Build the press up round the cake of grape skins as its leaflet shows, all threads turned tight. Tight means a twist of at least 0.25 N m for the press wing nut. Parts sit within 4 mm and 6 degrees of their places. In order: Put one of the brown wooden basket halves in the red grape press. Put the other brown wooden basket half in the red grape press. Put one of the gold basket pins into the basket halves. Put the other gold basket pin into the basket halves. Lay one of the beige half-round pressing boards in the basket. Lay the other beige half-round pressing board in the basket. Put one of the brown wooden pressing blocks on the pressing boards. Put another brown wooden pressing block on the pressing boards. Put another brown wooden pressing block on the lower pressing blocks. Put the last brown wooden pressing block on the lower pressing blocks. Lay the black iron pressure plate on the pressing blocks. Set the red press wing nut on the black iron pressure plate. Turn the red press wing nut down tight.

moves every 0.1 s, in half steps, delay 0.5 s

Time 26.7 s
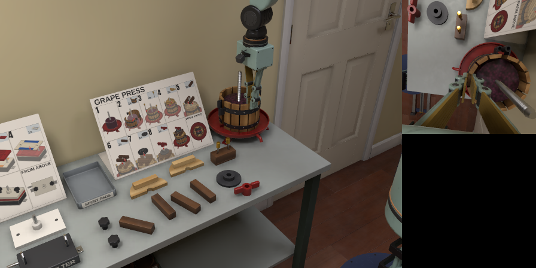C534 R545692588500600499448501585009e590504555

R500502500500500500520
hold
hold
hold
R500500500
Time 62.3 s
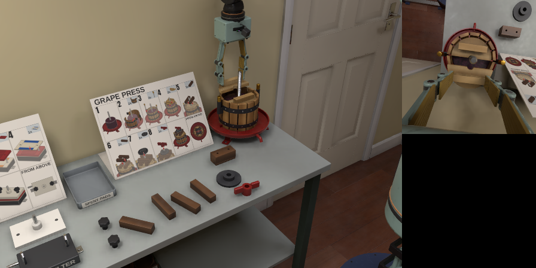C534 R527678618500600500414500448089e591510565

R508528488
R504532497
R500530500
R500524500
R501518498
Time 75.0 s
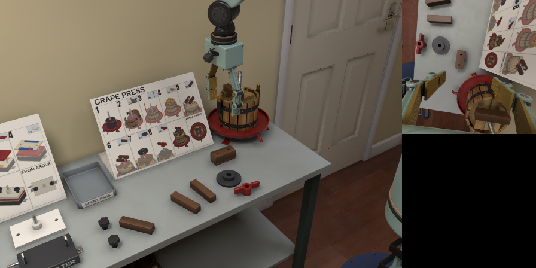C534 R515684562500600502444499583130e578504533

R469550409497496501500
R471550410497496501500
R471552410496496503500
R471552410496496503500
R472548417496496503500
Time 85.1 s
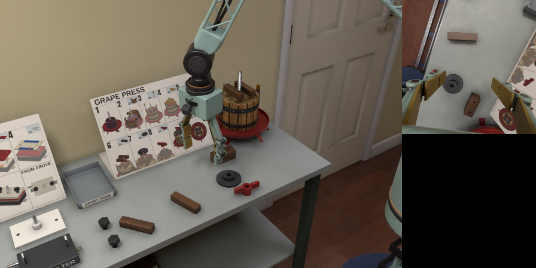C534 R495704516501600501427500568130e555519506

R477522453
R487514473
R495504488498498504500
hold
hold
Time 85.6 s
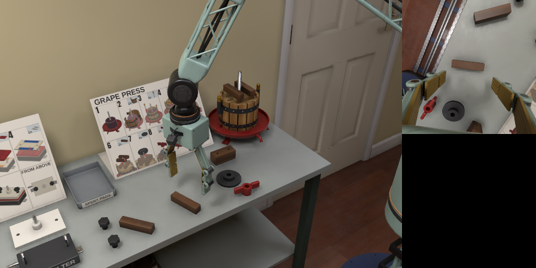C534 R484715493501600501422500563130e546530491

hold
hold
hold
R500512500
R500526500500502500500
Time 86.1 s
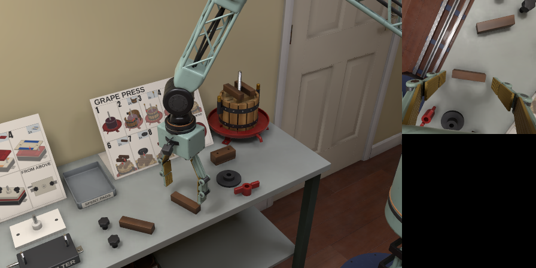C534 R482716490500600500422500562130e545532489

R500544500
R500552500
R500544500500500500500
R500528500
R500510500
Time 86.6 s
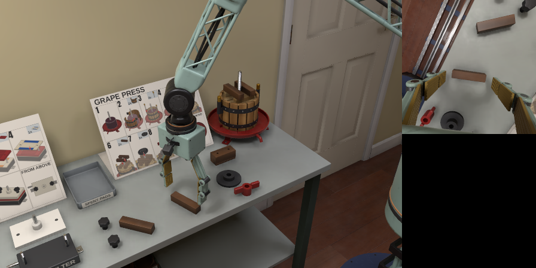C534 R482719490500600500422500563130e544534489

hold
hold
R500500500500500500468
hold
hold
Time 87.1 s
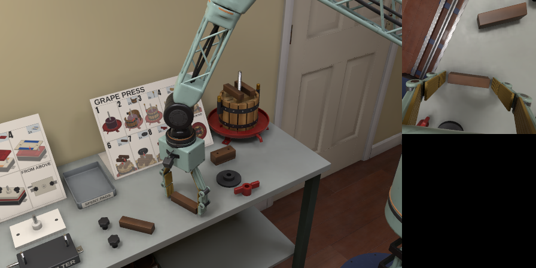C534 R482729490500600500422500563130e540541489

hold
hold
hold
hold
hold
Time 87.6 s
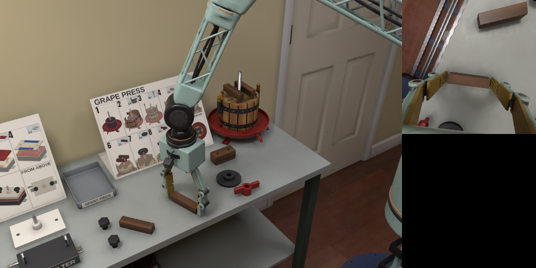C534 R482729490500600500422500563111e540541489

R500484500
R502464505500498500500
R513444524500492500500
R523434547498486499500
R538438568499478497500
R544450582499474497500
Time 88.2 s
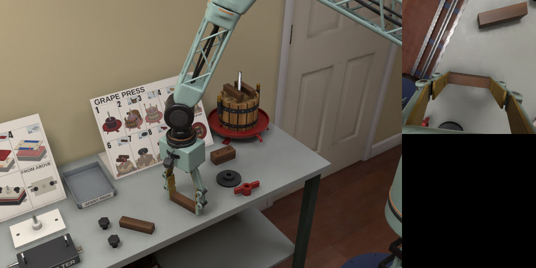C534 R482728490500600500422500563109e540540489

R547456590501472498500
R548456593502470496500
R549454589502470496500
R547456590502472496500
R548456591502472496500
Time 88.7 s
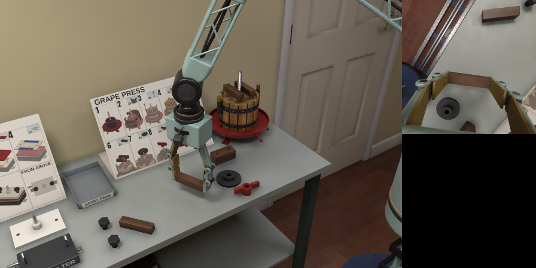C534 R490712504499600499413499549109e550526499

R547456590502472496500
R547456588502472496500
R548454591504470497500
R548456593504470497500
R548456591502472496500
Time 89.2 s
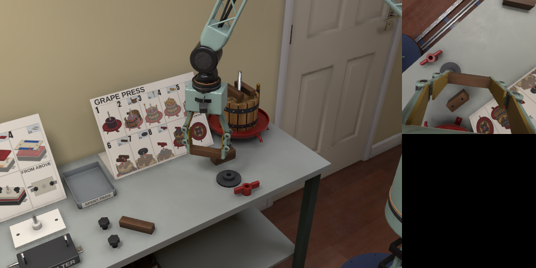C534 R503700529499600499403499523109e562513516

R547456590502472496500
R548456591504472497500
R548454591504472497500
R548456591504470497500
R548462593504470497500
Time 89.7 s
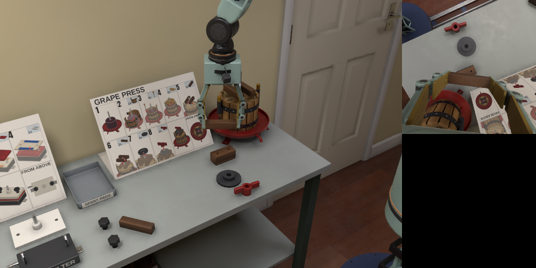C534 R516687553499600499400499494109e577504530

R549472594502472496500
R547486590502474496500
R542496581504476497500
R529500559504484497500
R517500538504490497500
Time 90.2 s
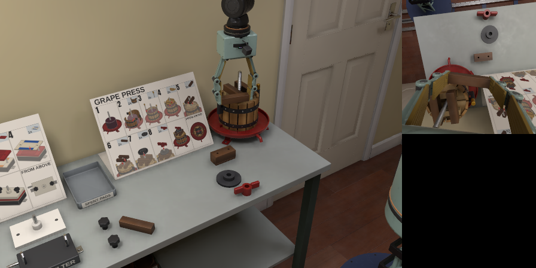C534 R530675578499600499406499466109e591497542

R507502517
hold
hold
hold
R494510508
